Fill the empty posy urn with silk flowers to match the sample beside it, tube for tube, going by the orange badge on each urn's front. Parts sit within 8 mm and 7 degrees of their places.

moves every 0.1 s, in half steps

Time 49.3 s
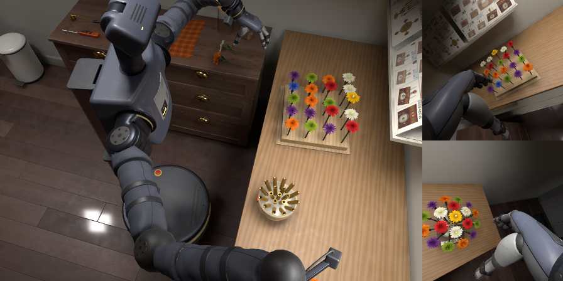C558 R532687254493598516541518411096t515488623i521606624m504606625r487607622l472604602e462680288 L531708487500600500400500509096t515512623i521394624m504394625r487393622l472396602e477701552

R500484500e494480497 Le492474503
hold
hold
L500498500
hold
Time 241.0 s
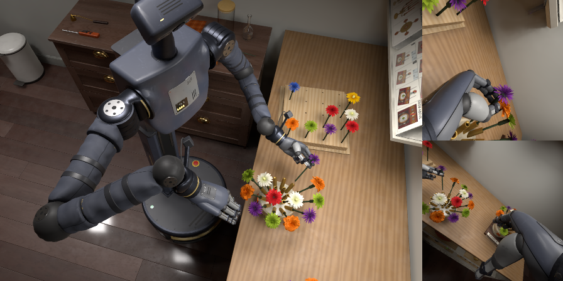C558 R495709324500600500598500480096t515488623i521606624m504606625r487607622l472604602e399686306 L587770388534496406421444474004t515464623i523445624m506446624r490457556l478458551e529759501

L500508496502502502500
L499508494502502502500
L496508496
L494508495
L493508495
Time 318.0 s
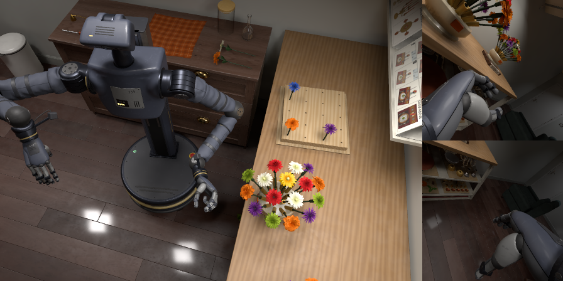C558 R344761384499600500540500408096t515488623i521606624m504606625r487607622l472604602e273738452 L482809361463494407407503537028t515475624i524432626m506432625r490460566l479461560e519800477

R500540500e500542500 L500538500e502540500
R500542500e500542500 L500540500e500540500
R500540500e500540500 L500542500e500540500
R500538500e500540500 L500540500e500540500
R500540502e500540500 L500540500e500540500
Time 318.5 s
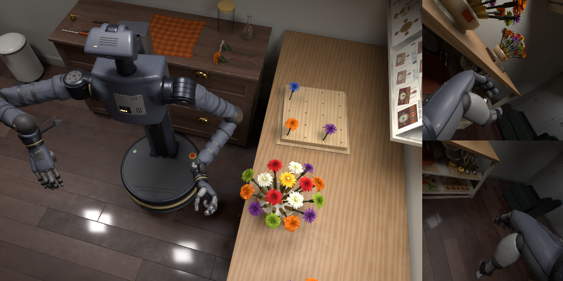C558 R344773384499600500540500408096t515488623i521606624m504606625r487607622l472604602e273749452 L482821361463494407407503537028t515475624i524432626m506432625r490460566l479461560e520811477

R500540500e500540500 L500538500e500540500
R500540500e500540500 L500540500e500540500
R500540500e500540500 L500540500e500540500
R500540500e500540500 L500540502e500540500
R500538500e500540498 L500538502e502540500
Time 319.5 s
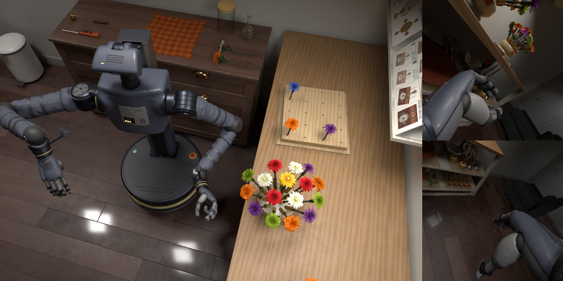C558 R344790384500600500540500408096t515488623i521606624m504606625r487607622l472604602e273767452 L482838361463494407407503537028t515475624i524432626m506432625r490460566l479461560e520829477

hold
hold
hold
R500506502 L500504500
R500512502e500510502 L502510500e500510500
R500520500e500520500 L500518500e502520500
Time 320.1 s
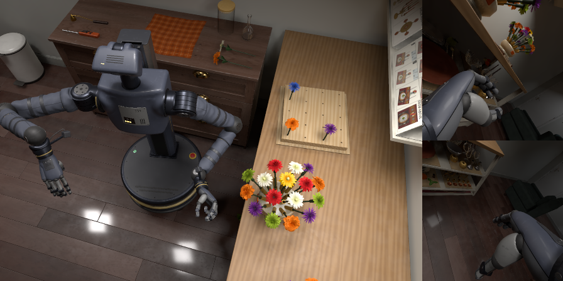C558 R344791384499600500540500408096t515488623i521606624m504606625r487607622l472604602e273768452 L482839361463494407407503537028t515475624i524432626m506432625r490460566l479461560e520830477

R500526498e500528498 L500526500e502528500
R500532500e500534498 L500534500e500534500
R500540500e500540500 L500540500e500540500
R500546500e500544502 L500546502e498544502
R500552500e500546504 L500552500e496546502
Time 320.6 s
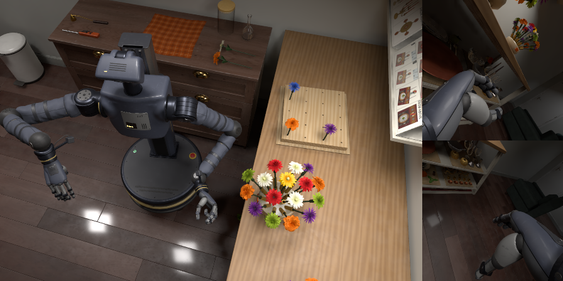C558 R344800384499600500540500408096t515488623i521606624m504606625r487607622l472604602e273778452 L482848361463494407407503537028t515475624i524432626m506432625r490460566l479461560e520840477

R500550500e500544502 L500552500e498544500
R500544500e500542500 L500544500e500542500
R500540500e500542500 L500540500e500542500
R500544500e500544500 L500544500e500542500
R500542500e500542500 L500542500e500542500
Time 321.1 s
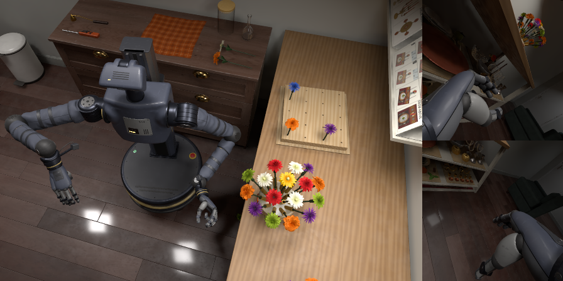C558 R344814384499600500540500408096t515488623i521606624m504606625r487607622l472604602e273789452 L482862361463494407407503537028t515475624i524432626m506432625r490460566l479461560e520851477

R500542500e500542500 L500542500e500542500
R500540500e500540500 L500540500e500542500
R500542500e500542500 L500542500e500542500
R500540500e500542500 L500540500e500542500
R500544502e500542500 L500544500e500542500
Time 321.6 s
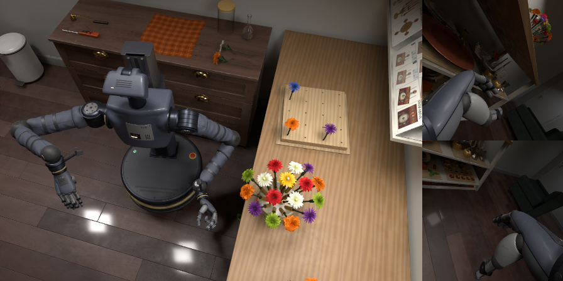C558 R344825384499600500540500408096t515488623i521606624m504606625r487607622l472604602e273801452 L482873361463494407407503537028t515475624i524432626m506432625r490460566l479461560e520863477

R500542500e500542500 L500542500e500542500
R500540500e500542500 L500540500e500542500
R500542500e500542500 L500542500e500542500
R500542500e500542500 L500542502e500542500
R500544500e500542500 L500544500e500542500
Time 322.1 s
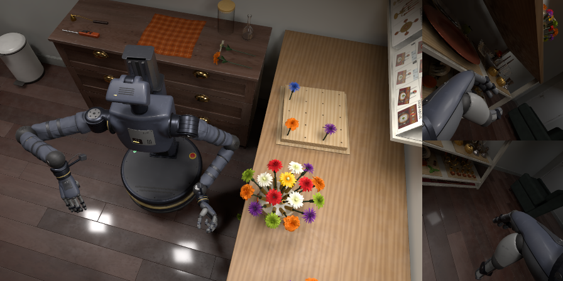C558 R344837384499600500540500408096t515488623i521606624m504606625r487607622l472604602e273812452 L482885361463494407407503537028t515475624i524432626m506432625r490460566l479461560e520874477

R500542500e500542500 L500542500e500542500
R500540500e500542500 L500538500e500542500
R500540500e500542500 L500540500e502542500
R500542500e500542500 L500542500e500542500
R502542500e500542500 L500544500e500542500
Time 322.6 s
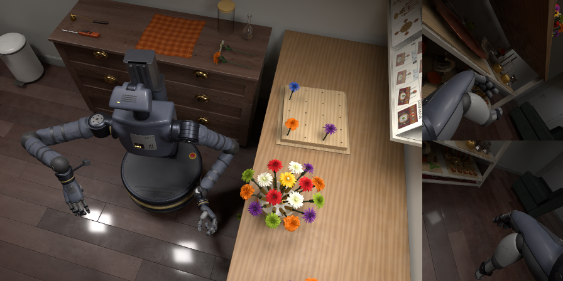C558 R344848384499600500540500408096t515488623i521606624m504606625r487607622l472604602e273823452 L482896361463494407407503537028t515475624i524432626m506432625r490460566l479461560e520885477

R500542500e500542500 L500542500e500542500
R500544500e500544500 L500542500e500542500
R500542500e500542500 L500540500e500542500
R500540502e500542500 L500540500e500542500
R500540500e500542500 L500542500e500542500
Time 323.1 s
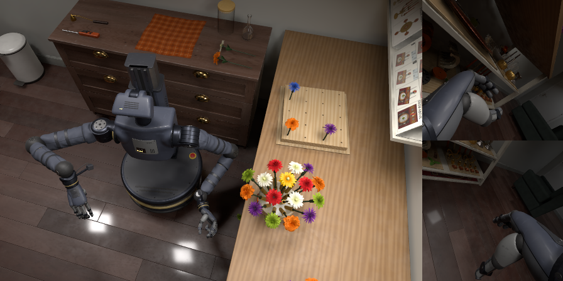C558 R344859384499600500540500408096t515488623i521606624m504606625r487607622l472604602e273834452 L482907361463494407407503537028t515475624i524432626m506432625r490460566l479461560e520896477

R500542500e500542500 L500544500e500542500
R500542500e500542500 L500542500e500542500
R500538500e500542500 L500538500e502540500
R500534500e500538498 L500532500e504538500
R500526500e500534496 L500526500e504534500
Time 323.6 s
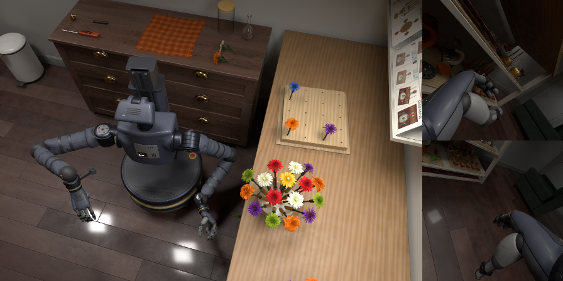C558 R344869384499600500540500408096t515488623i521606624m504606625r487607622l472604602e273845452 L482917361463494407407503537028t515475624i524432626m506432625r490460566l479461560e520907477

R500518500e500524498 L500518500e502524500
R500510500 L500510500e500512500
hold
hold
L506506505500500496500
L513512512499500492500
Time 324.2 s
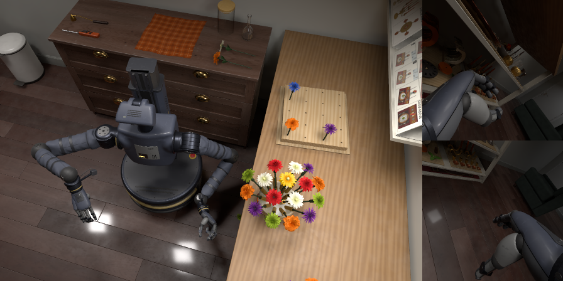C558 R344871384499600500540500408096t515488623i521606624m504606625r487607622l472604602e273849452 L482919361463494407407504537028t515475624i524432626m506432625r490460566l479461560e520910478

L524518523498500484500
L531526532499498476500
L540536541498498466500
L547546548497498457500
L549552550497496453500
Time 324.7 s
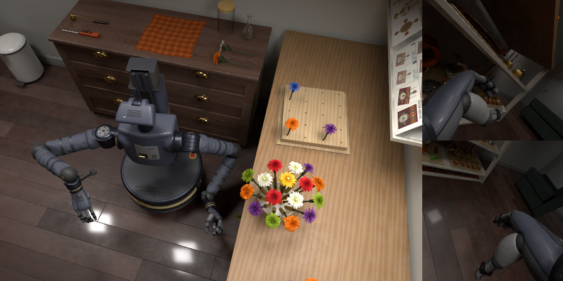C558 R344871384499600500540500408096t515488623i521606624m504606625r487607622l472604602e273849452 L491928371464502407411529535028t515475624i524432626m506432625r490460566l479461560e526903483

L546552552497494451500
L543552549499494452500e509484511
L537552546501494452500e505490509
L533554544502492450500e499498510
L531556546504490450500
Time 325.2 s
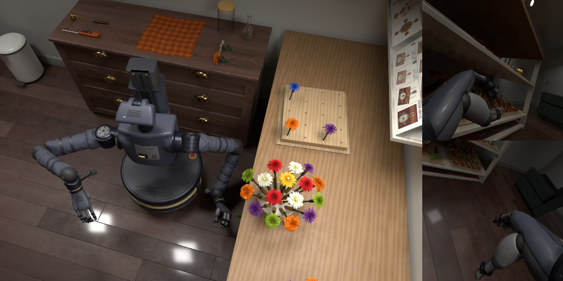C558 R344871384499600500540500408096t515488623i521606624m504606625r487607622l472604602e273849452 L502941383472516405428562532028t515475624i524432626m506432625r490460566l479461560e527900487

L529556544505490452500
L527556541507488453500
L527558541509486453500
L527560541513484455500
L527562541515482457500
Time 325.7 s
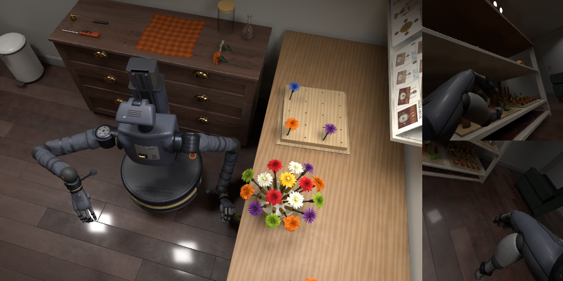C558 R344871384499600500540500408096t515488623i521606624m504606625r487607622l472604602e273849452 L510957394493531405459586531028t515475624i524432626m506432625r490460566l479461560e523903491

L529562542519482458500
L533564542522478462500
L535566544524474466500
L537566548527470471500e472516519
L539562551529468479500
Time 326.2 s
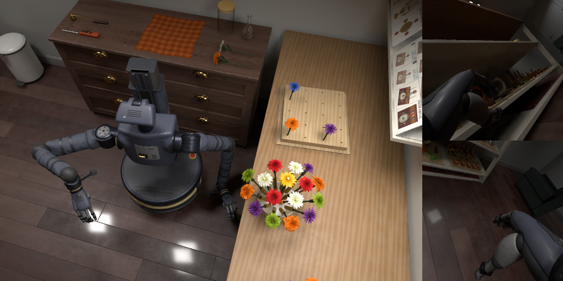C558 R344871384499600500540500408096t515488623i521606624m504606625r487607622l472604602e273849452 L520974406525546415483589543028t515475624i524432626m506432625r490460566l479461560e516907496

L539556551529466489500
L539548551528462499500
L540538551527462509500
L539530549524464517500
L533518546517468524500
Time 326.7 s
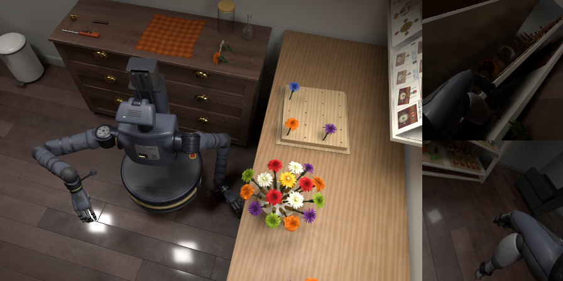C558 R344871384499600500540500408096t515488623i521606624m504606625r487607622l472604602e273849452 L532988421550564442469576557028t515475624i524432626m506432625r490460566l479461560e509908504

L521508543513470528500
L509500541509472527500
L499498540505474525500
L496504532502478520500e492490519
L498512518500484516500
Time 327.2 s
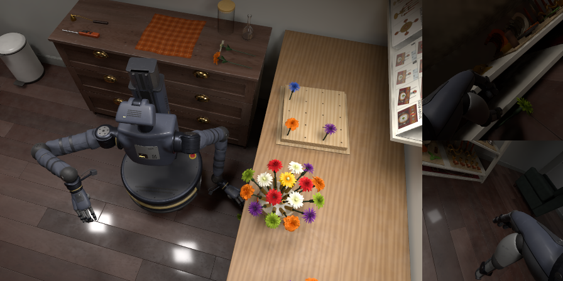C558 R344871384499600500540500408096t515488623i521606624m504606625r487607622l472604602e273849452 L535991434544581462436558550028t515475624i524432626m506432625r490460566l479461560e507903512

L504516502499490510500
L505518494
L505512494500498502500
hold
hold
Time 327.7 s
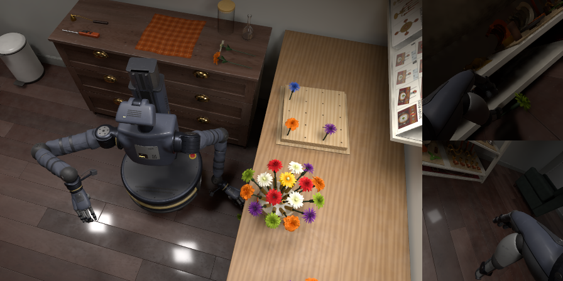C558 R344871384499600500540500408096t515488623i521606624m504606625r487607622l472604602e273849452 L536994434542583463431555547028t515475624i524432626m506432625r490460566l479461560e506905511

hold
L498500500502506496500t500508500i500492499m500491500
L498502498505514493500t500509500i500491499
L498504498509524489500i500492500
L497504494512532485500
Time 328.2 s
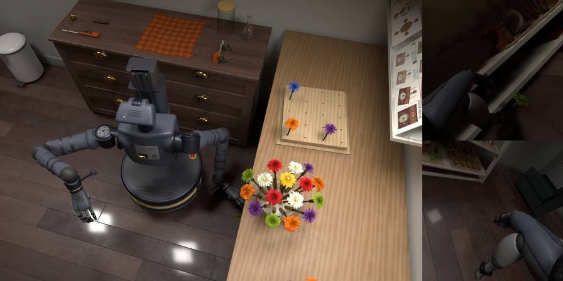C558 R344871384499600500540500408096t515488623i521606624m504606625r487607622l472604602e273849452 L535994433542583462439556555044t515482624i524424625m506423625r490460566l479461560e508904510

L497504494516540482500
L497506494519548478500
L495506491519552476500
L495506491519552476500
L495506491521552476500
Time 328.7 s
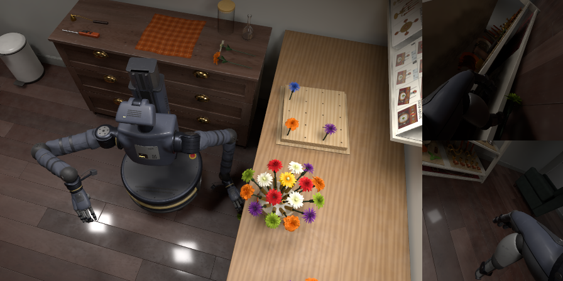C558 R344871384499600500540500408096t515488623i521606624m504606625r487607622l472604602e273849452 L534996431541580457486552584046t515484624i524422626m506423625r490460566l479461560e519898505

L497506492521554476500e549472459
L497506492521554476500e549470455
L497504490519554476500
L495506491519550476500
L497504492519546478500
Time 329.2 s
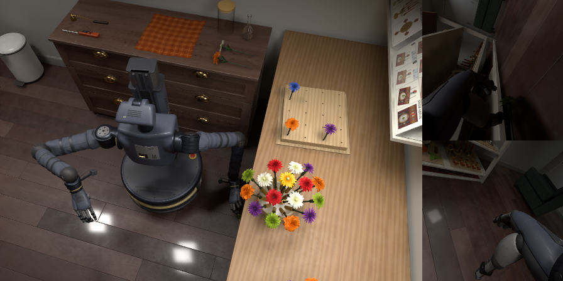C558 R344871384499600500540500408096t515488623i521606624m504606625r487607622l472604602e273849452 L533997428538580453534535587046t515484624i524422626m506423625r490460566l479461560e530891494

L497504492516542482500
L497502492514536483500
L498504496510526487500
L498502496507518493500
hold
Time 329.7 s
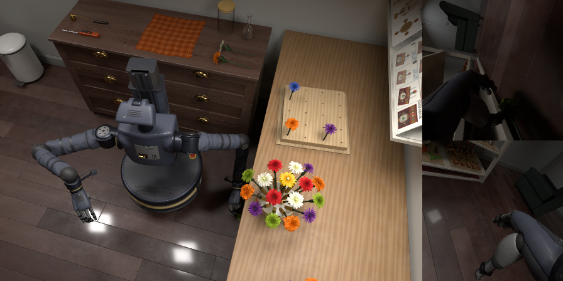C558 R344871384499600500540500408096t515488623i521606624m504606625r487607622l472604602e273849452 L532998427535580451563519576046t515484624i524422626m506423625r490460566l479461560e535887487

L500498498
L500500500500500500500
L500500500
L500502500
L503508494
L507516489
